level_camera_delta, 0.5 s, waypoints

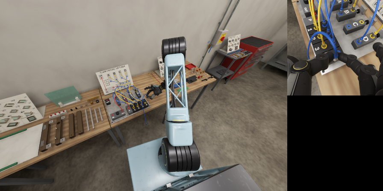R 47 824 717, -71 70 0, -2 -2 100, 6, tips 0 -14 175, 30 94 176, 0 15 177, -30 94 176. Base. Head -17 49. Camera 1835, 0 75 66, 100 0 0

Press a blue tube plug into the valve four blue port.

R456526514501507500494t500521489m500464480 B500500500 E501500
